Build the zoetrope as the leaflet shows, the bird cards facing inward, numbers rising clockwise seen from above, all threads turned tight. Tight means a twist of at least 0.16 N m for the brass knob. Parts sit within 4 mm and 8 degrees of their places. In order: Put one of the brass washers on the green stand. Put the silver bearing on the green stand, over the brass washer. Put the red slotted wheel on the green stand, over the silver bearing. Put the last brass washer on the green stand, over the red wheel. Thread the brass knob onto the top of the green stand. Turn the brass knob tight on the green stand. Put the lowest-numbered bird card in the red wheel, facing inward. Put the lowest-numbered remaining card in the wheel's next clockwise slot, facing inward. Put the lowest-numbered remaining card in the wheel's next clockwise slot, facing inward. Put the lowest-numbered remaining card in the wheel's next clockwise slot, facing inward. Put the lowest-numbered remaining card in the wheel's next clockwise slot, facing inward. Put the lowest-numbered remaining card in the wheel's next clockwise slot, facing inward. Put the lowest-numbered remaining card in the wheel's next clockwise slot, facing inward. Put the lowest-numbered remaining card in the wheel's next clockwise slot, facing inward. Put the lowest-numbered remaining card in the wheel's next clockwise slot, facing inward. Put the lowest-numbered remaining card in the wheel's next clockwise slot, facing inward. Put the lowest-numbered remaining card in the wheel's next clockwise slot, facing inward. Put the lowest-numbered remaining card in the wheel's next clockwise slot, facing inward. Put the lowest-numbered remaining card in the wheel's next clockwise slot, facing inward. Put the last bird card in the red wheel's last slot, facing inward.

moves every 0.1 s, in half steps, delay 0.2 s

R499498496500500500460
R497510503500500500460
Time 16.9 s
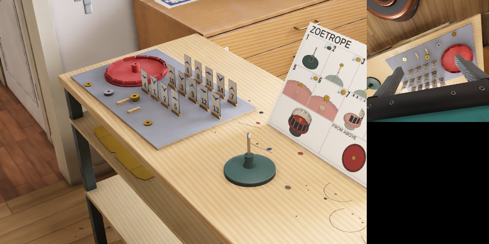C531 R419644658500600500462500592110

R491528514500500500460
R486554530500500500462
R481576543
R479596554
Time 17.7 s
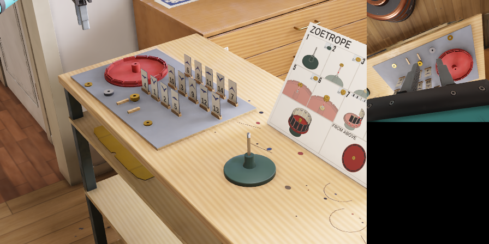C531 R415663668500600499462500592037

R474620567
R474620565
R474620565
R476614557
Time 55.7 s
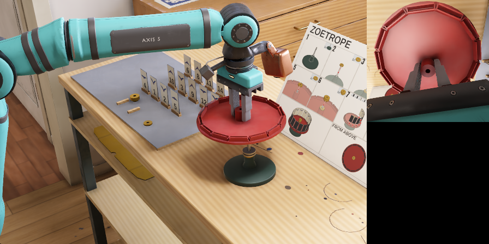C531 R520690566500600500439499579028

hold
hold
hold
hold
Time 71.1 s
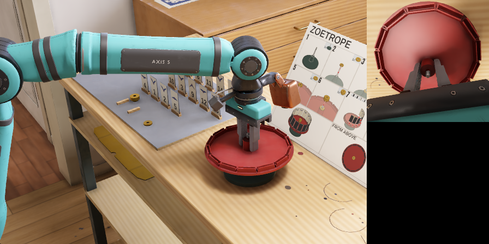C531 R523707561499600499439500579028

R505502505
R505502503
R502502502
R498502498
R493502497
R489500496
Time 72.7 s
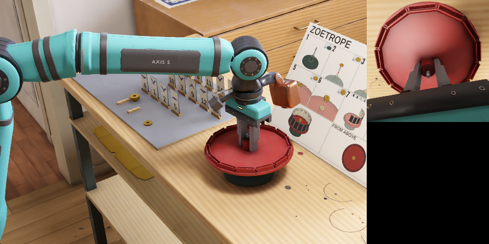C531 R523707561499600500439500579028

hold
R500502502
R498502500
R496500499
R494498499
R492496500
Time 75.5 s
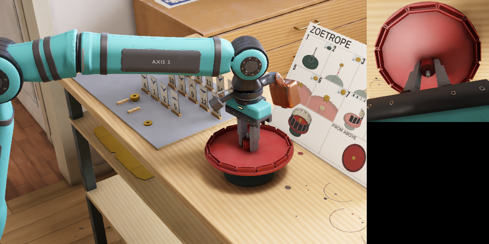C531 R523707561499600499439500579028

R494500499
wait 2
R496502501
R496502499500496500500
R494502499
R494502499500502500500
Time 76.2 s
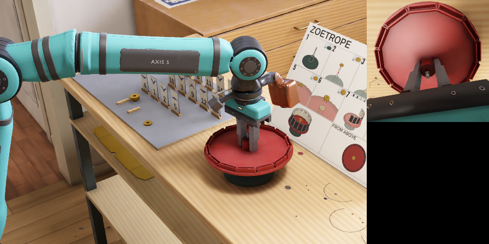C531 R523707561499600500438500578028

R494502501500508502500
hold
R496498501
R498496502
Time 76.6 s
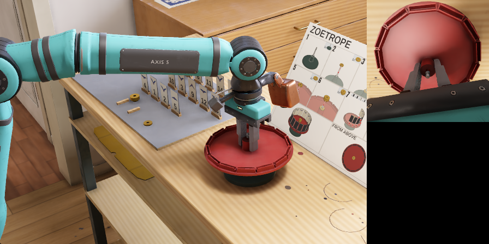C531 R523707561499600500438500579028

R500494502
R502496502
R502500502
R502502502
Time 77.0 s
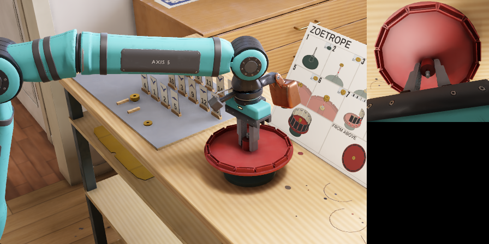C531 R523707561498600500440499580028

hold
R500502502
R500502502500498498500
R500502502500494498500
R502502502500492500500
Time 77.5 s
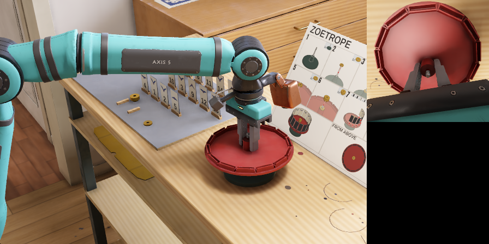C531 R523707561498600500439499580028

R503502503500494500500
R503502503500502500500
R500502502500506498500
R498498500
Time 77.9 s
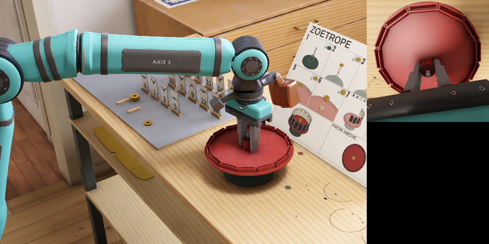C531 R523707561498600499437499577028

R496496499
hold
hold
R496498501500500500510
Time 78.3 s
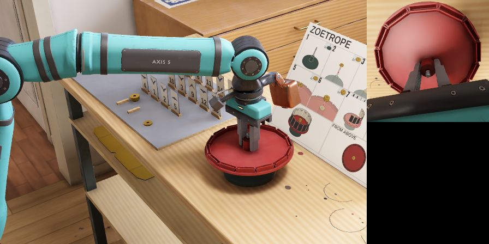C531 R523707561499600499439500579028

R496498501500500500509
hold
hold
R498492500
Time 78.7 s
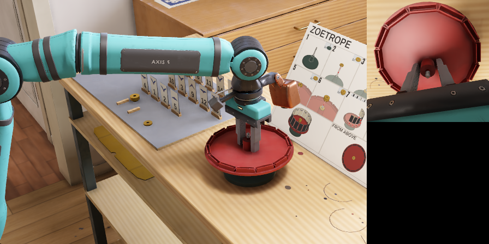C531 R523707561499600500439500579037

R498472500500498500500
R497444503
R490414509
R476404522500506500500
R446428551500516500500
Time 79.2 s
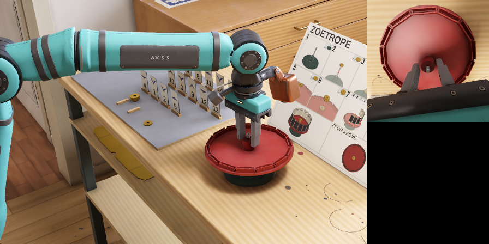C531 R523701561499600500438500579037

R416468581500526500500
R398504601500534500500
R392522604500540500500
R394530604500544500500
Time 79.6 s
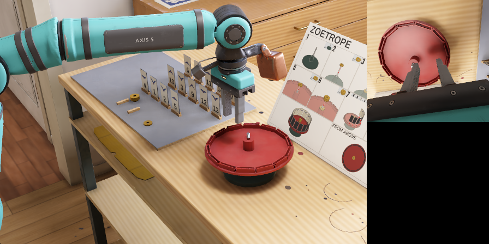C531 R513691571499600500447500585037

R392530602502546500500
R392530602502546498500
R392532602502546498500
R394532604502546500500
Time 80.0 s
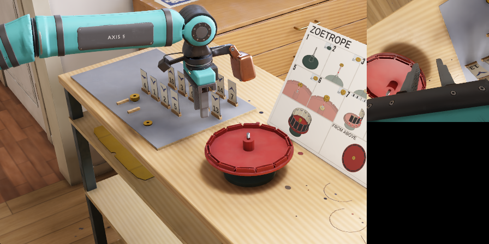C531 R493697589499600500472500596037

R394532602502546500500
R396532602500542500500
R397534599500538500500
R409542588502530500500
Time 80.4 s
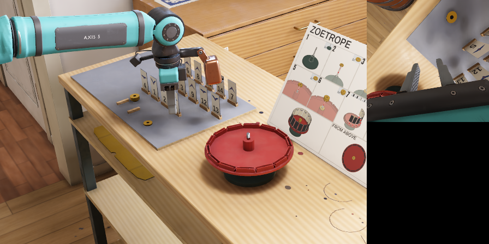C531 R474703608500600500501500600037

R426548572502522500500
R451550546502512502500
R475544524
R490528509
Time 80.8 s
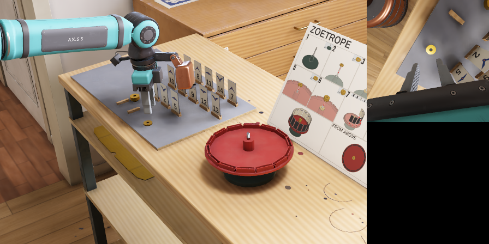C531 R459711623501600500519500598037

hold
R498500498500500500500
hold
hold
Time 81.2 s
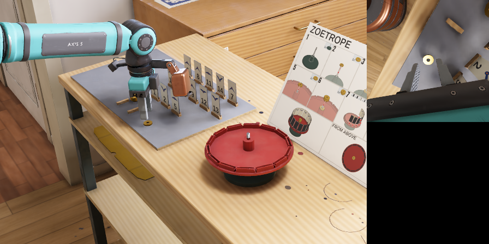C531 R457716625500600500520500598037

hold
hold
R499498496
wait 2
R500498498
hold
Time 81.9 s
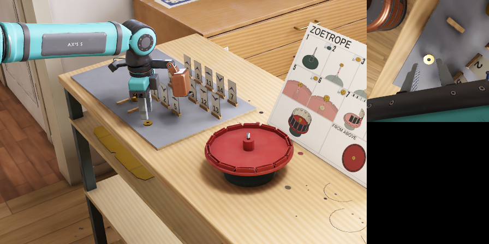C531 R457716624500600500520500598037

hold
R500500500
R498514500500502500500
R498530502
R498536502502502500500
R500532502
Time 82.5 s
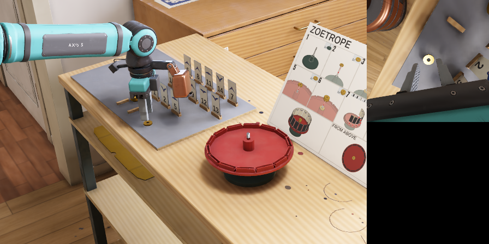C531 R457717624500600500521500598037

R500520498
hold
hold
hold
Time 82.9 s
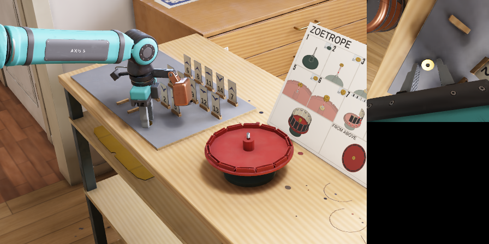C531 R457723625500600501521499598037

R498498500500500500464
hold
hold
hold
R500494498
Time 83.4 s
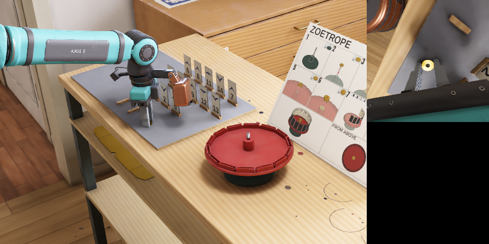C531 R457723625500600501521499598025

R500472498
R503448495
R519424477
R543416453
R571426426
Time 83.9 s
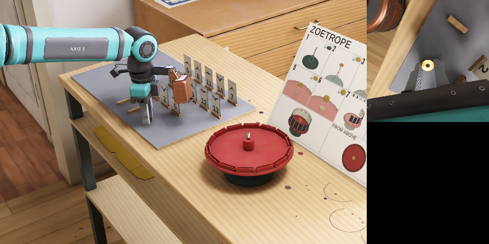C531 R457719625500600501521499598025

R593444405
R605460394
R608468389
R608468387
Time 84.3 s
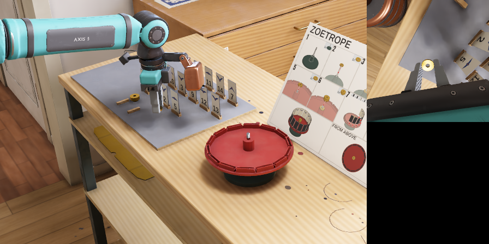C531 R468706614500600501521499598025

R610470389
R610468389
R610470389
R608468389498500498500
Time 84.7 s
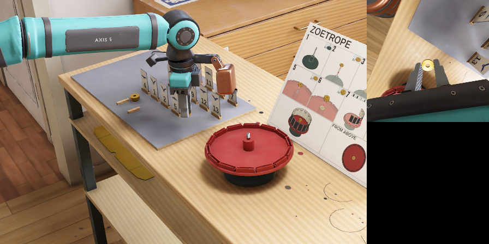C531 R488700595499600501521499598025

R606470390
R600474397
R588482410
R567496432
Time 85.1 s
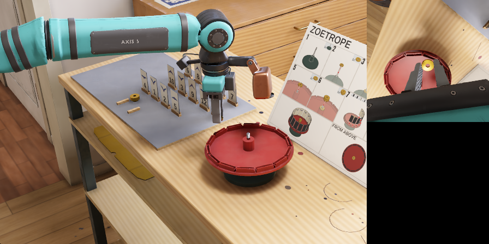C531 R508695575500600501521499598025

R545508455
R521510477
hold
hold
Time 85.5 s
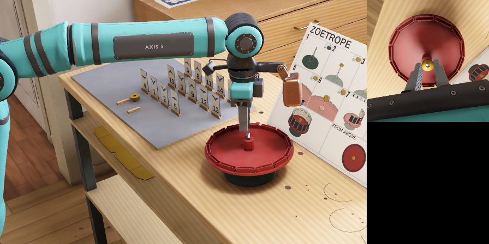C531 R522694562500600501521499598025

hold
hold
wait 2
R497496505
hold
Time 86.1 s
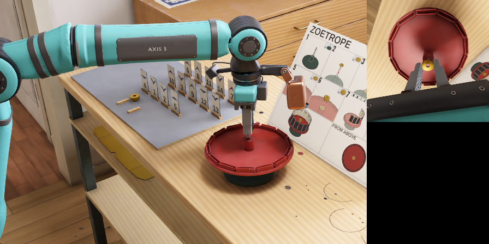C531 R523695561500600500521500598025

hold
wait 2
R496500501
R496504501
R496508501
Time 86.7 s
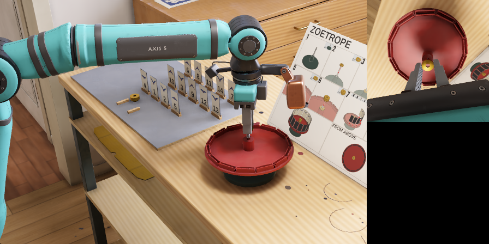C531 R523695561500600500521500598025

R496508501
R498510500
R498510500
R498512500
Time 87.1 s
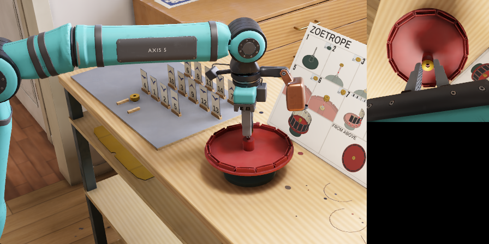C531 R523696561500600500521500598025

R496512501
R496510501
R498510500
R498510500
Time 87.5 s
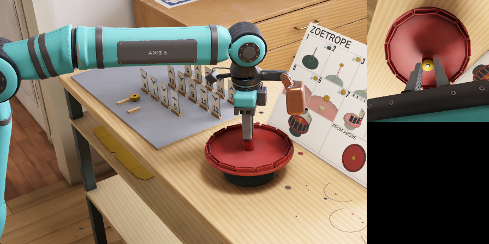C531 R523699561500600500521500598025

R498508502
hold
hold
R498498500500500500515
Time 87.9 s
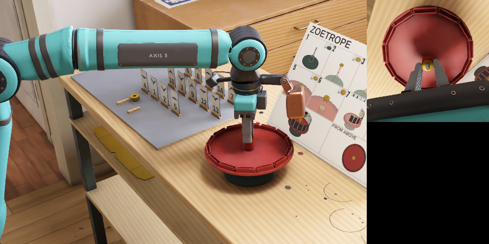C531 R523701561500600500521500598025

hold
hold
hold
hold
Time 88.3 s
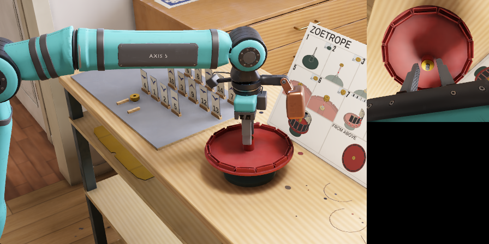C531 R523701561500600500521500598040

R496482501
R497460503
R482440520500488500500
R462434548500470500500
R438446580500446500500
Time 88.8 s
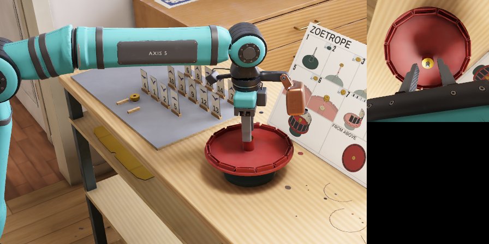C531 R523699561500600500521500598040

R419466604500426500500
R412486616500412500500
R410498617500404500500
R413500614500400500500
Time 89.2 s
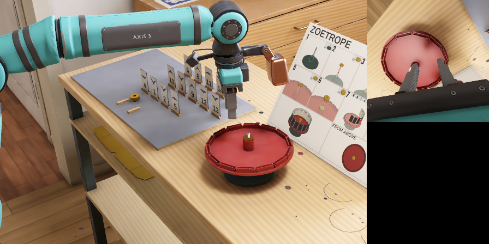C531 R514689573500600500493500600040

R416502609502398500500
R419506604502398502500
R422508600502398502500
R424510599500398502500
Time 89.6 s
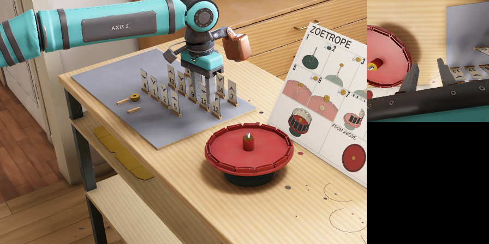C531 R498690593500600499437501577040

R424512597500398502500
R424516597500398502500
R426520597502398502500
R426522599502398502500
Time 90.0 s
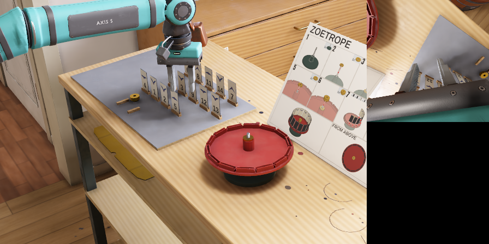C531 R483692613500600499401500516040

R424526599502398502500
R421530602500398502500
R417534605500398502500
R414538610500402502500
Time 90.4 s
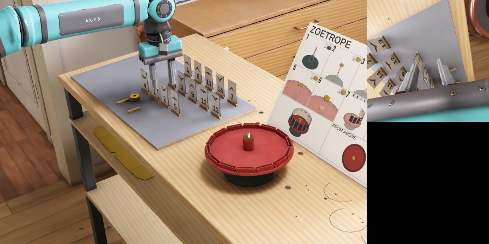C531 R469696631500600499411500454040

R413542612502404502500
R420548606502416502500
R429554594502432502500
R448554567500456502500
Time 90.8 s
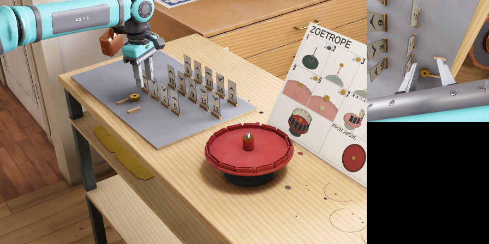C531 R454703650500600499454500411040

R468552538500476502500
R485540516
R495520505502498500500
R498506500
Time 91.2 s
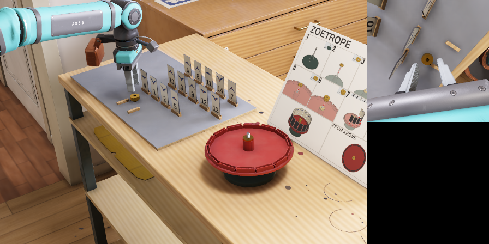C531 R446712661500600499478499402040

hold
hold
hold
hold
hold
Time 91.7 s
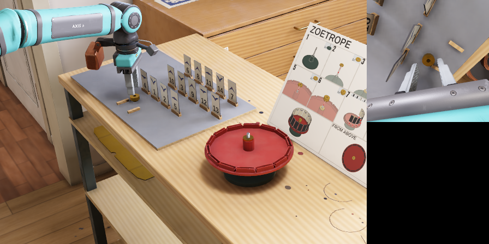C531 R445715662500600500479500402040

R501496494
hold
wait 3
R500516498
R500532498
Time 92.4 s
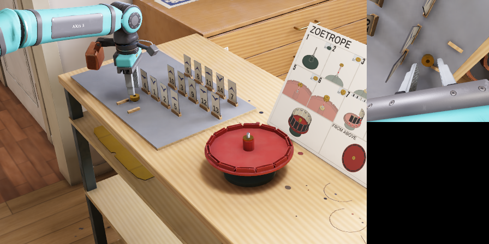C531 R445715662500600500479500402040

R500540498
R498532498
R497520497
hold
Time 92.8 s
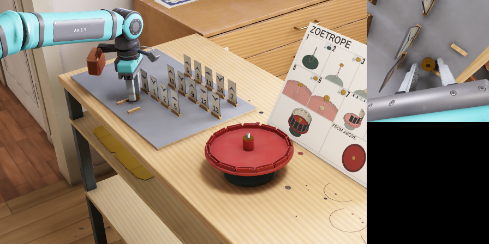C531 R446721662500600500479500402040

hold
hold
R500496498500500500460
hold
hold
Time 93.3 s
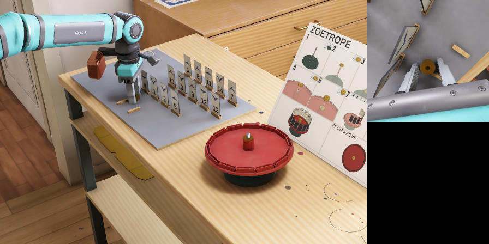C531 R445723662500600500479500402040

hold
R500494498
R500474498
R501448494
R513422477
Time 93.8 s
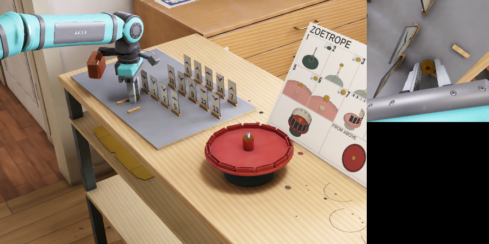C531 R445722662500600499479500402029

R531412454
R555420424
R572436402
R583448387
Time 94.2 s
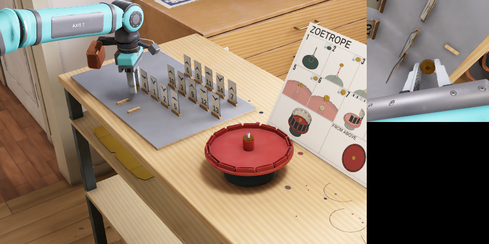C531 R448711659500600500479500402029

R586454382
R588458380
R587462378
R588466380
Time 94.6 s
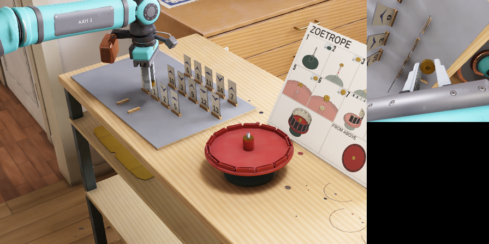C531 R462701640500600500479500402029

R590470379
R589474377
R589476377
R589482377
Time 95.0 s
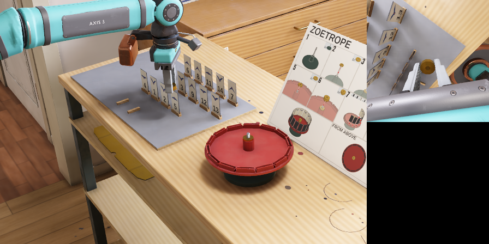C531 R478695619500600501479500402029

R591486377
R591492377
R591494377
R589496377
